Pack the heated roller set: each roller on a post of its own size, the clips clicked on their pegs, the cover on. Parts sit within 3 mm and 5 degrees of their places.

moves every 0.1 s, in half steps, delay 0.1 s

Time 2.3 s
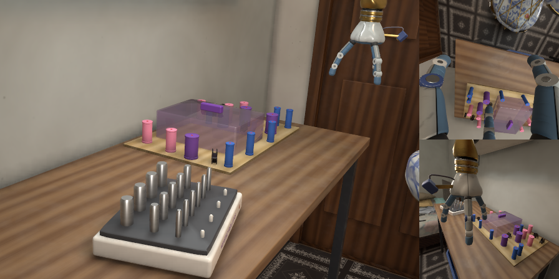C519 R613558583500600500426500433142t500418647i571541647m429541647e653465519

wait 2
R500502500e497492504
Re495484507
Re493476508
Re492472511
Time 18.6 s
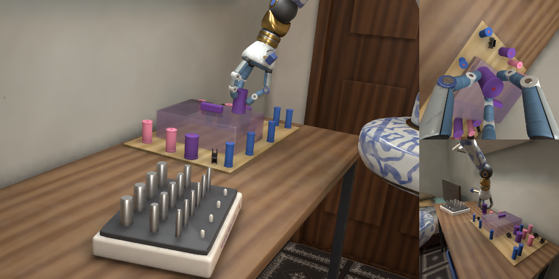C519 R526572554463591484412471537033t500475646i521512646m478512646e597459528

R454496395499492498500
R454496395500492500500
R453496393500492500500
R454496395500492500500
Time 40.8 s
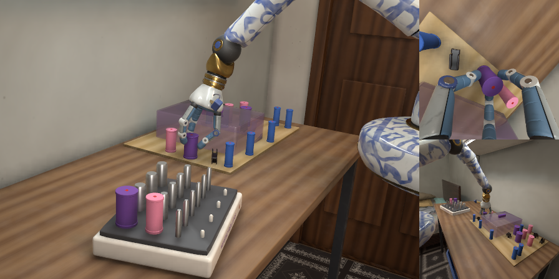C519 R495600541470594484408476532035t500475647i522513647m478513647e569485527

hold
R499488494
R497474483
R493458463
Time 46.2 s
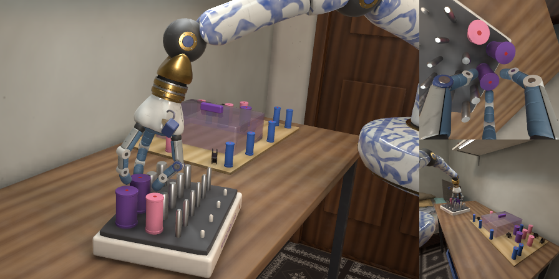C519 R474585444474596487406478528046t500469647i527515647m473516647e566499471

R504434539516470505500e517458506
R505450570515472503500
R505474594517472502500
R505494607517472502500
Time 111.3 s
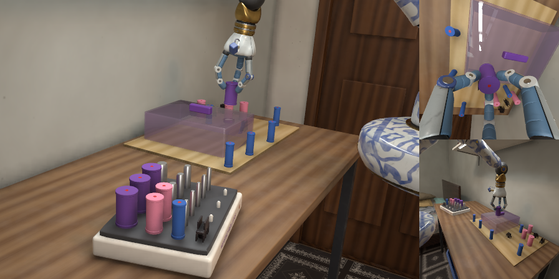C519 R521571580486599501433490573033t500475646i520512646m479512646e582470528

R462498395
R462498395e490496441
R461498394
R461498394
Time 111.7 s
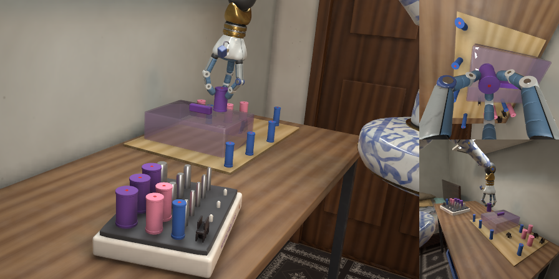C519 R512570555487599501433490573033t500475646i520512646m479512646e580468517

R462498395499500498500
R463498397m513491494
R462498395
R462496395498500501500
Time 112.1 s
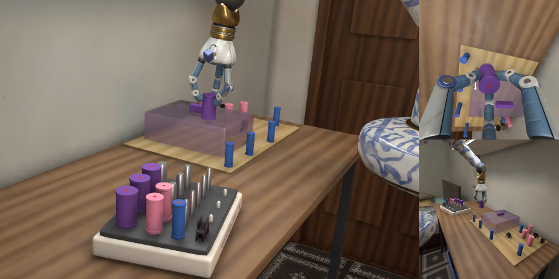C519 R504570534487599501433491573033t500475646i520512646m479512646e578469506

R462498395
R462498395
R462498395
R463498394
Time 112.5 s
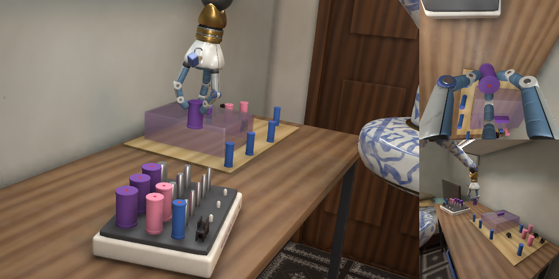C519 R496570515487599500433491573033t500475646i520512646m479512646e576472496

R463498394
R462502395500500500500i488491494m513491494
R463504397
R465508405
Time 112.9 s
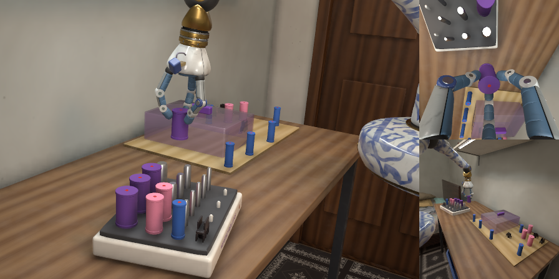C519 R487570490488599501433491574033t500475646i520512646m479512646e572478487

R471510416
R478514437
R485512458
R490506478
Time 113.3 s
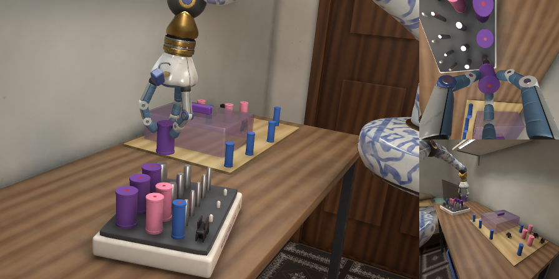C519 R482572475488599501433491574033t500475646i521511646m479512646e568487480

hold
hold
hold
hold
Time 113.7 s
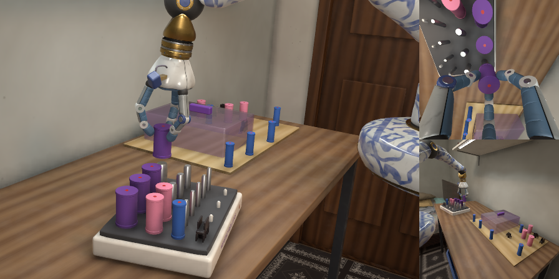C519 R481573472488599500433491574033t500475646i521511646m479512646e567489479

R502506499
R502514499501500497500
R500522500
R498526501e495516491
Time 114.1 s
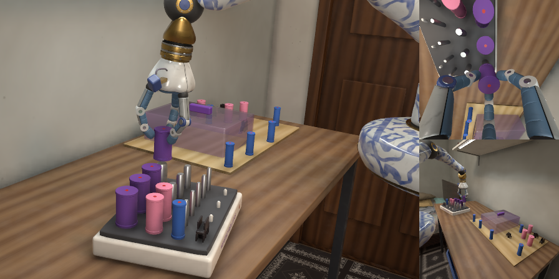C519 R481575472489599501433492574033t500475646i521511646m479512646e567490479

R500532500
R500538500
R500544500
R500544500
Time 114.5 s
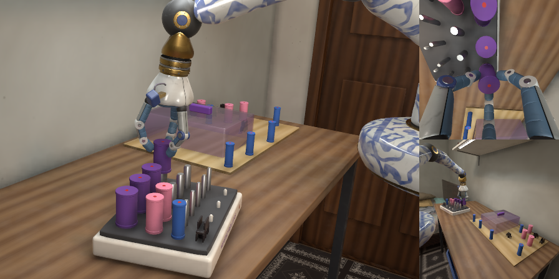C519 R481581472489599501433492574033t500475646i521511646m479512646e566493477

R500536500
R501526502
R501512502
hold
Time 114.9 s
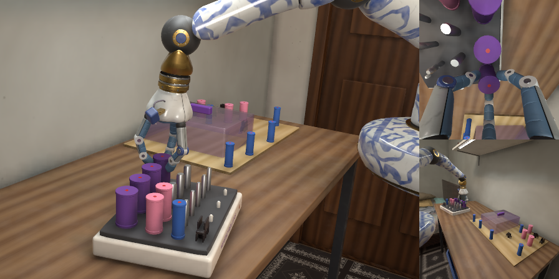C519 R481589472489599501433492574033t500475646i521511646m479512646e564497477

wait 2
R500500500t500506498i494496498m506495498
Rt500500501i499500500m501500500
R500498500t500499500i501500500m499500500
Rt500498500i501501500m499501500
R500496500t500498499i502501499m498501499
R500492500t500497500i502501500m498501500
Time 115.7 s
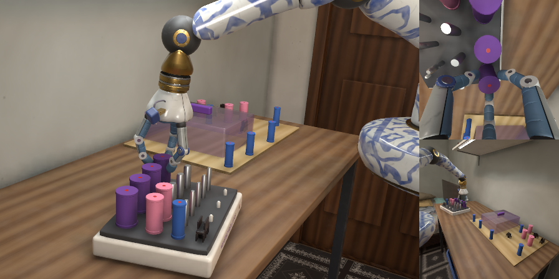C519 R481589472489599501433492574036t500473647i522513647m477513647e564497477

R500484500t500497500i503502500m497502500
R501474502500498500500t500498500i504502500m497502500
R503456505503492501500
R504442511503486501500
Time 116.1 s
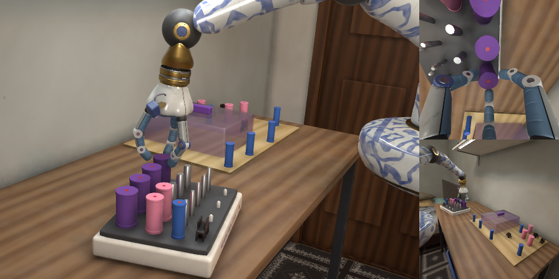C519 R481585473489599501432492573043t500469647i526515646m474515646e565495477

R511438533503484501500
R520446560504484500500
R528462585505484502500
R533478599505484502500
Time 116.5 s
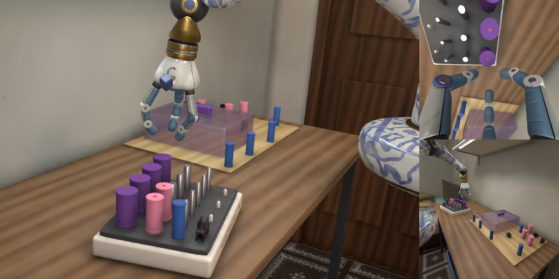C519 R483574479488599502425490565045t500469647i527515646m474515646e569486480

R536492608504482500500
R535502611506482499500
R535506611506484499500
R537508610504484500500
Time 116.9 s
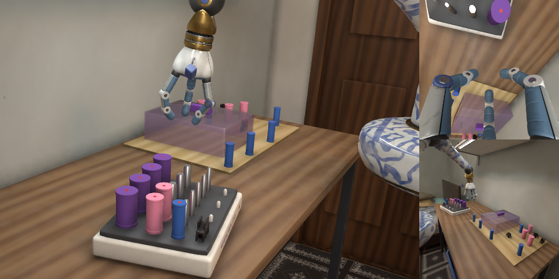C519 R491572503486599504417486553045t500469647i527515646m474515646e573476490

R537508610504484500500
R536508608504484500500
R534508609506484499500e509488545
R537508610506482499500e508490546
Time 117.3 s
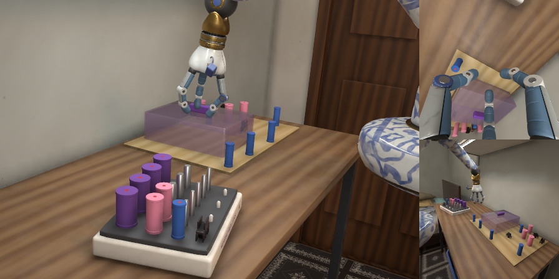C519 R499574526485599505411485543045t500469647i527515646m474515646e576471501

R536508608505482502500e509492552
R537508610505484502500
R537508610504484500500
R536508608506484499500
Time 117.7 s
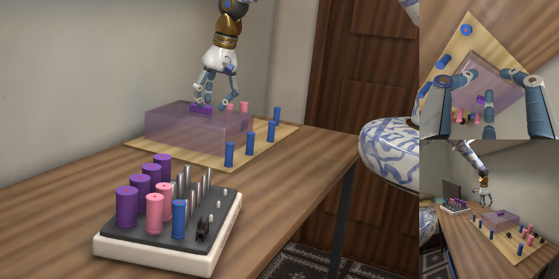C519 R507576549484598506406483530045t500469647i527515646m474515646e578469512

R535508611506484499500
R536508608505482502500
R537508610505482502500
R536508608506484499500
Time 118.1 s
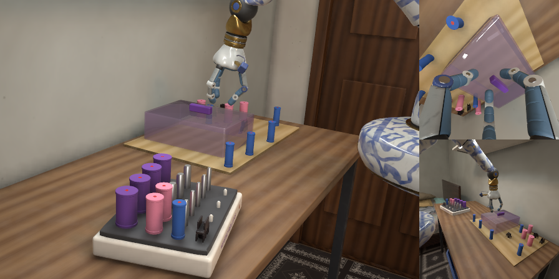C519 R514577572483598508403482518045t500469647i527515646m474515646e580471525

R536508608506484499500
R536508608506484499500
R539508609505484502500
R536508608505482502500
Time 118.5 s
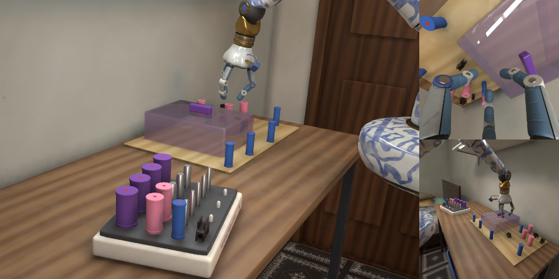C519 R522579594483598509402482505045t500469647i527515646m474515646e583474538

R537510610507482501500
R536512608506484499500
R535518607507484501500
R536524604507484501500
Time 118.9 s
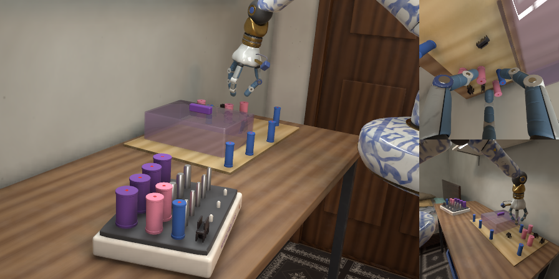C519 R529582617481598510402482492045t500469647i527515646m474515646e586482552

R533530596507484501500
R526534582507484501500
R518532561506486499500
R513524539504490500500
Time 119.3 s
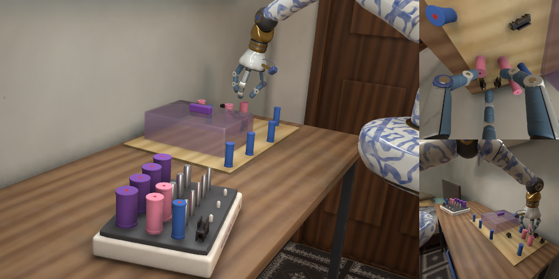C519 R535587634480597512403483481045t500469647i527515646m474515646e590494565

R505514518
hold
R500500500
hold
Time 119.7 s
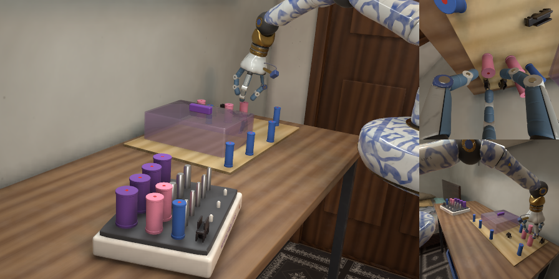C519 R537591639480597513404483477045t500469647i527515646m474515646e591499568

hold
hold
R500522500t500503500i498499500m502499500
R500542500t500505500i496498500m504498500
R501544502
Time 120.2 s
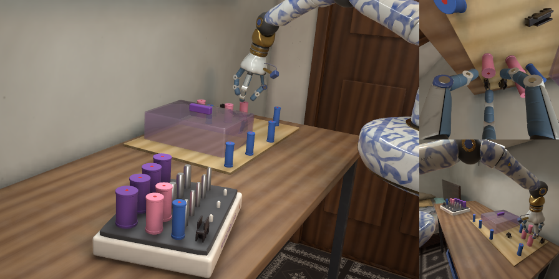C519 R537591639480597513404483477045t500469647i527515646m474515646e591499568

R502532499t500505500i496498500m504498500
R502516499t500505500i496498500m504498500
Rt500505500i496498500m504498500
R500500500t500505500i496498500m504498500
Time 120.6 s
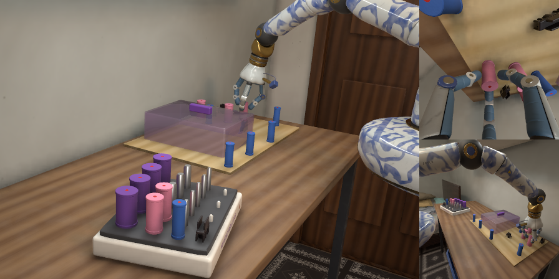C519 R537599639480597513404483477034t500476647i522513646m478513646e590503570

Rt500505500i496498500m504498500
Rt500505500i496498500m504498500
Rt500502499i498498499m502498499
Rt500506497i492495496m507495496
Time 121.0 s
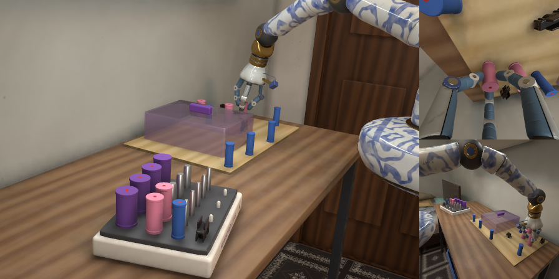C519 R537599639480597513404483477027t500481647i520512647m481511647e590503570

Rt500510495i487492493m512492493
Rt500511495i486492493m513492493
Rm512493494
R499492498
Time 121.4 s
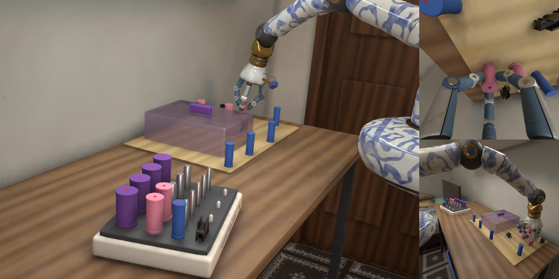C519 R537599639480597513404483477024t500481647i518511646m483510645e590503570

R500480496i488492494e496484489
R500458491500496500500
R496432484500492500500
R494414473502490499500
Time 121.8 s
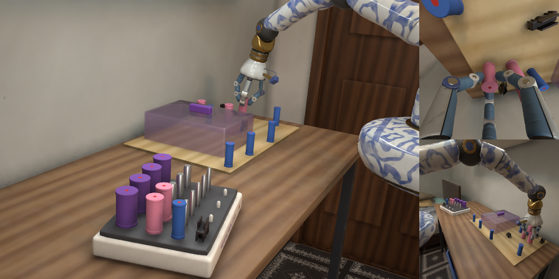C519 R537593638479597513405483475024t500481646i518511646m483510645e590500568

R490408458499490498500
R485418437499488498500
R481440417499488498500
R475460399499488498500
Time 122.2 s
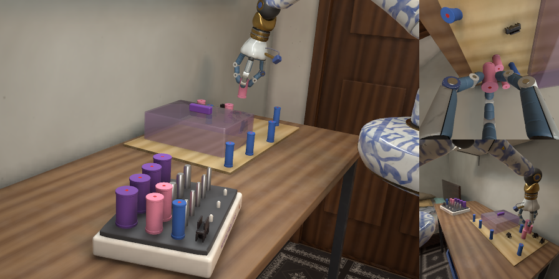C519 R534576628479597512407484467024t500481646i518511646m483510645e592486561

R472476394498488497500
R473488391498488497500
R473494391499488498500
R472496389499488498500
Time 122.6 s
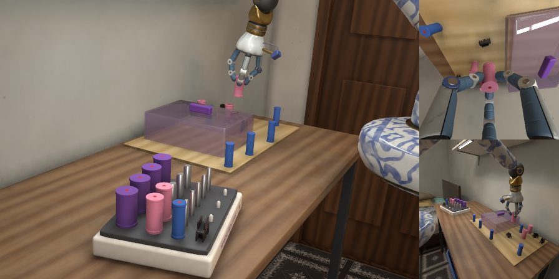C519 R528572606479597510410485460024t500481646i518511646m483510645e592474549

R473498391497488499500
R473498391497488499500
R473498391499488498500t500511495m510493495
R472498389499488498500
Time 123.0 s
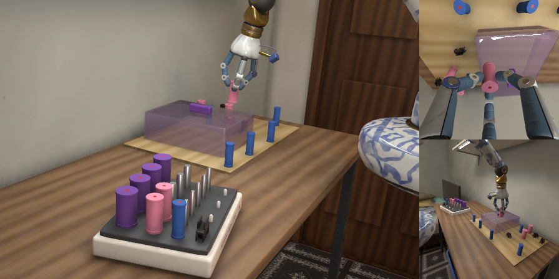C519 R523571586479597508413485453024t500481646i518511646m483510645e592467538

R472500389499488498500
R471498392499488498500
R473498391499488498500e490490450
R473498391497490499500e490492450
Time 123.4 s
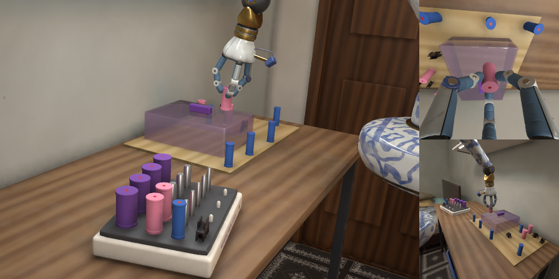C519 R517571563479598506417486446024t500481646i518511646m483510645e590463528

R473498391497488499500
R471498392499488498500
R473498391500488500500
R473498391498488501500
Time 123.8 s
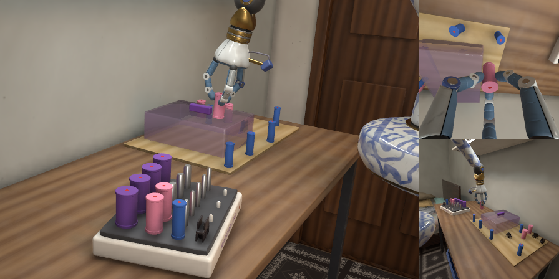C519 R512571540480598504422486439024t500481646i518511646m483510645e588462518

R473498391497488499500
R473498391499488498500
R473498391500488500500
R473498391498488501500
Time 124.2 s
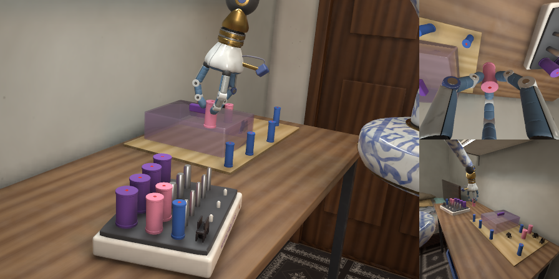C519 R505570515480598502428486432024t500481646i518511646m483510645e586463509

R473498391498488501500
R472498389498488501500
R475498390500488500500
R473498391500488500500
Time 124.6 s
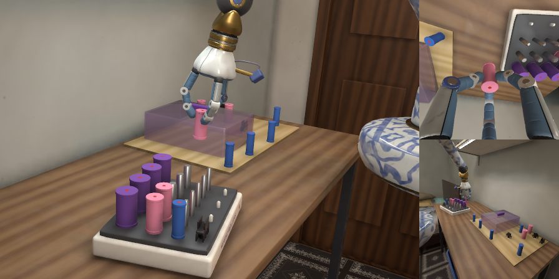C519 R499570492480598499434486426024t500481646i518511646m483510645e582465501

R473500391498488501500
R473502391498488501500e479530447
R473502391499488503500
R475506395499488503500
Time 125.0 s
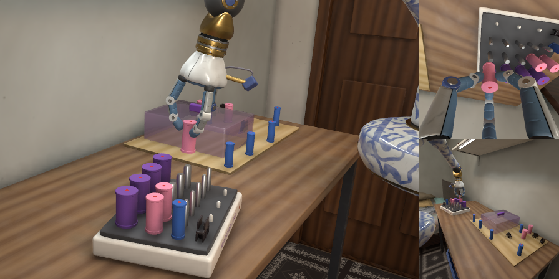C519 R494570469480598498440486421024t500481646i518511646m483510645e577471491

R476510405499488503500
R482512423498490501500
R487512445498492501500
R491508468499494503500
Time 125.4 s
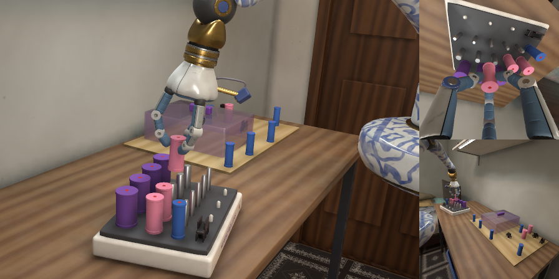C519 R489573451480598496447486417024t500481646i518511646m483510645e573479481

hold
R500500496i488491494m510494496
hold
hold
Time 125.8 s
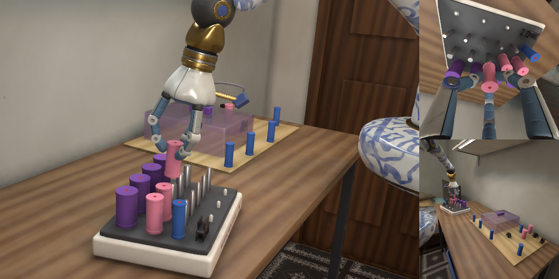C519 R488574448479598495448485416024t500481646i519510646m483510646e572482479

hold
R499508498504500495500
R498516497507500492500
R498524497
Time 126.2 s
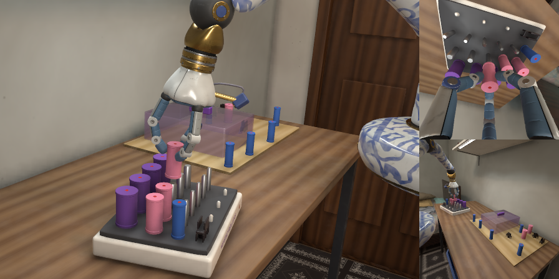C519 R488575448481598497448487415024t500481646i519510646m483510646e571483479

R500526500
R501530502
R500538500
R498544501
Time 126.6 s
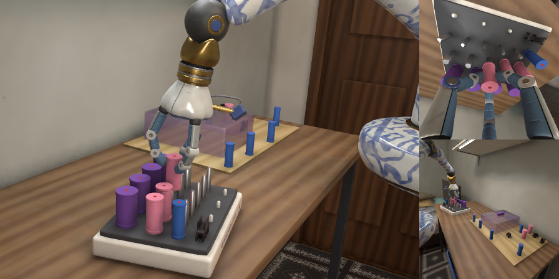C519 R488581447483598498448489415024t500481646i519510646m483510646e569487477

R500544500
R500536500500500500500
R500524500
R500512500
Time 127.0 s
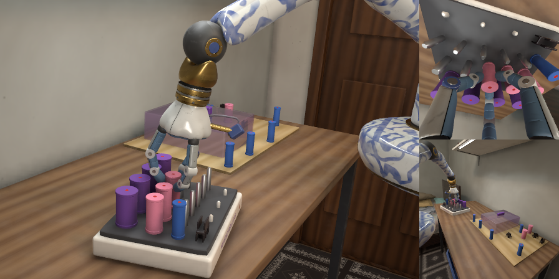C519 R488588448483599498448489415024t500481646i519510646m483510646e567491476

R500504500
Ri488492494m509493496
hold
Rt500509496i491494496m507494497
Rt500503499i497498499m503498499
R500502500t500499500i501500500m500501500
R500500500t500499500i501501500m499501500
Rt500498500i502501500m498501500
R500498500t500498500i502501500m498501500
R500494500t500493500i505503500m495503500
R500484500t500491500i507504500m493504500
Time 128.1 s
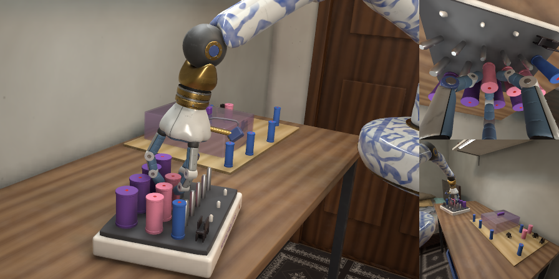C519 R488590447483599498448489415029t500478647i520512646m481512646e567492476

R501472502500502500500i505503500
R501456506500506500500
R502442512500512500500
R507438533500516500500
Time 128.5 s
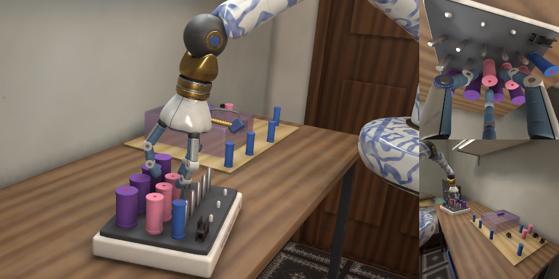C519 R488584448483598498446489416044t500470647i526515646m475515646e568489477

R512446558500518500500
R516462585499518498500
R520476601499516498500
R522490612500516500500
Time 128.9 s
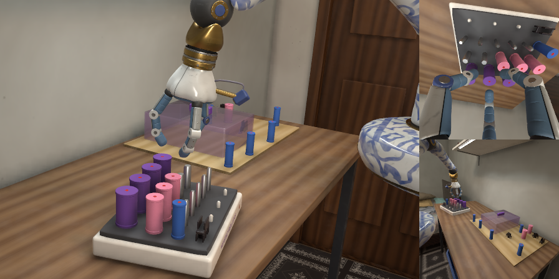C519 R490573459482598500437489423045t500469647i526515646m474516646e573479482

R523498613500516500500
R522504612500516500500
R520508613500516500500
R522508612500518500500
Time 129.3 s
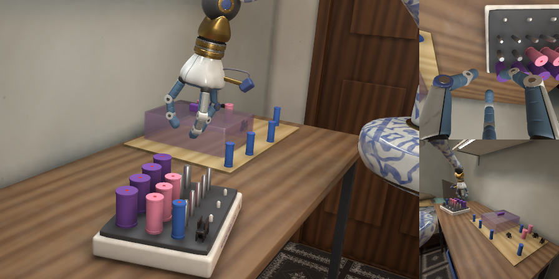C519 R495572482482598502429488431045t500469647i526515646m474516646e577471493

R522506612500518500500
R522506612500516500500
R522506612500516500500
R522508612500516500500
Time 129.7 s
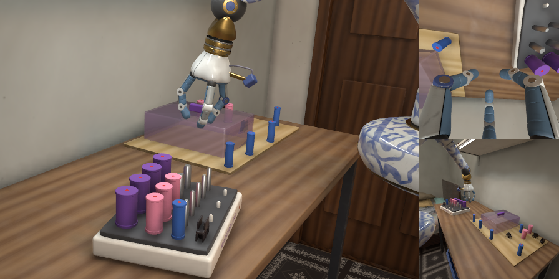C519 R499574505482598503421487440045t500469647i526515646m474516646e580467502

R522506612500516500500e506496538
R522506612500516500500
R521506610501518502500
R522506612501518502500
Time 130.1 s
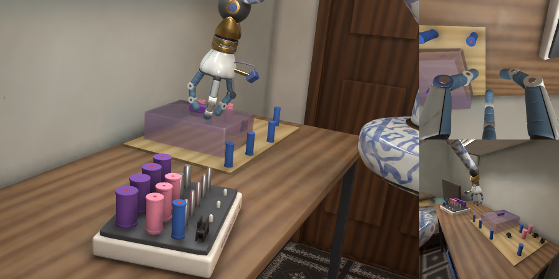C519 R504575526482598505415487449045t500469647i526515646m474516646e581466511

R522506612499516503500
R522506612499516503500
R522508612498516501500
R521508610500516500500
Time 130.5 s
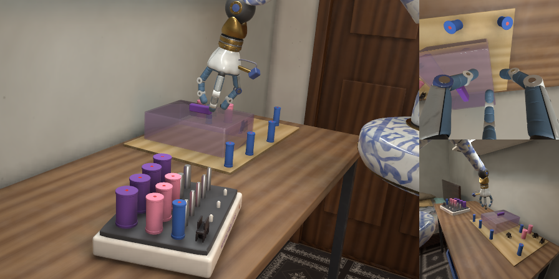C519 R509577552481598507409485461045t500469647i526515646m474516646e582468522

R522506612501516502500
R522506612501516502500
R522506612499516503500
R521508610499516503500
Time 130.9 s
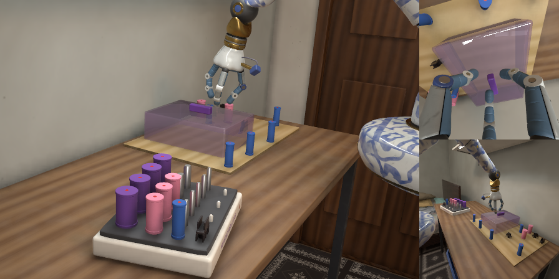C519 R513578575481598508405484472045t500469647i526515646m474516646e582472533

R523506611500518504500
R522508612502518503500
R521510610501516502500
R520518608499516503500
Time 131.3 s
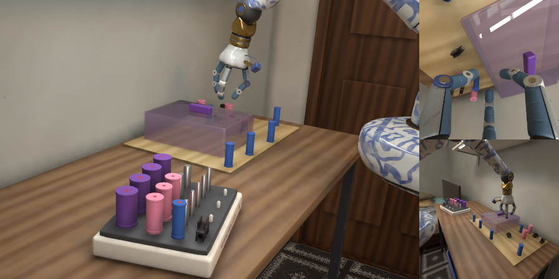C519 R518580598481598510403482484045t500469647i526515646m474516646e583478545

R521522606500516504500
R518528598500516504500
R515532583501516502500
R512532562501514502500
